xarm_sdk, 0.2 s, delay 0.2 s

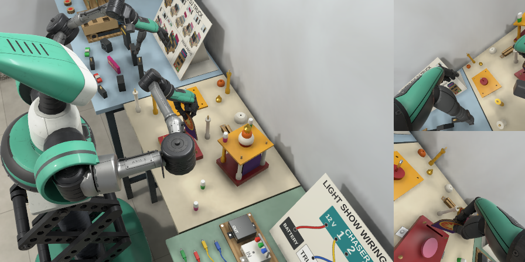R 487 26 153, 7 -30 -95, 100 2 6, 0, tips 14 36 125, 24 49 125, 7 53 125, -10 42 56, -22 42 51. L 442 271 301, 0 0 -100, -100 0 0, 96, tips 15 12 123, 21 -106 124, 4 -106 125, -13 -107 122, -28 -104 102. Base. Camera 126 -907 1265, 25 59 -77, 92 -39 0
right.set_servo_cartesian([487.2, 25.7, 153.2, 176.2, 17.5, 90.3])
right.set_gripper_position(0)
right.move_thumb(14.3, 36.4, 125.1)
right.move_index(23.7, 49.3, 125.3)
right.move_middle(6.7, 52.5, 125.1)
right.move_ring(-9.9, 42.2, 56.1)
right.move_little(-21.9, 41.8, 50.5)
left.set_servo_cartesian([441.6, 270.8, 300.6, 180.0, 0.0, -90.0])
left.set_gripper_position(850)
left.move_thumb(15.1, 12.0, 123.1)
left.move_index(21.1, -105.7, 124.2)
left.move_middle(4.0, -106.2, 125.3)
left.move_ring(-12.5, -106.9, 121.5)
left.move_little(-28.1, -104.4, 102.2)
base.move(0.0, 0.0, 0.0)

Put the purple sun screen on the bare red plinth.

right.set_servo_cartesian([485.8, 26.3, 130.9, 176.3, 18.2, 90.6])
right.move_thumb(16.9, 48.5, 120.8)
right.move_index(22.4, 47.7, 123.9)
right.move_middle(5.9, 48.2, 122.9)
right.move_ring(-10.0, 42.0, 56.3)
right.move_little(-21.4, 41.4, 51.2)
left.set_servo_cartesian([441.8, 270.6, 301.2, 180.0, 0.0, -90.0])
base.move(-0.1, 0.1, 0.0)
